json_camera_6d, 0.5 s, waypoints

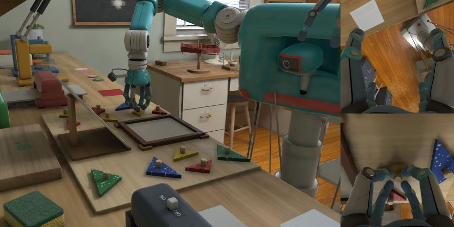R -108 -26 1117, -2 95 32, 30 -30 91, 23, tips 0 -18 123, 18 0 123, 0 18 123, -18 0 123. L 317 -138 608, -3 95 32, -81 -20 54, 126, tips 0 73 123, 73 0 123, 0 -73 123, -73 0 123. Base. Camera 368, 3 -95 -31
{"right": {"position": [-0.108, -0.026, 1.117], "rotation": [-0.955, -0.109, 0.276, 0.296, -0.300, 0.907], "gripper": 0.023, "thumb": [0.000, -0.018, 0.123], "index": [0.018, 0.000, 0.123], "middle": [0.000, 0.018, 0.123], "ring": [-0.018, 0.000, 0.123]}, "left": {"position": [0.317, -0.138, 0.608], "rotation": [-0.580, 0.243, -0.777, -0.814, -0.203, 0.544], "gripper": 0.126, "thumb": [0.000, 0.073, 0.123], "index": [0.073, 0.000, 0.123], "middle": [0.000, -0.073, 0.123], "ring": [-0.073, 0.000, 0.123]}, "base": [0.000, 0.000, 0.000]}

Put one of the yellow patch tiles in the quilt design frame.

{"right": {"position": [-0.109, -0.020, 1.120], "rotation": [-0.955, -0.110, 0.277, 0.297, -0.298, 0.907], "gripper": 0.012, "thumb": [0.000, -0.012, 0.122], "index": [0.011, 0.000, 0.121], "middle": [0.000, 0.010, 0.121], "ring": [-0.009, 0.000, 0.121]}, "left": {"position": [0.317, -0.138, 0.608], "rotation": [-0.580, 0.243, -0.778, -0.814, -0.203, 0.544], "gripper": 0.126, "thumb": [0.000, 0.073, 0.123], "index": [0.073, 0.000, 0.123], "middle": [0.000, -0.073, 0.123], "ring": [-0.073, 0.000, 0.123]}, "base": [0.000, 0.000, 0.000]}
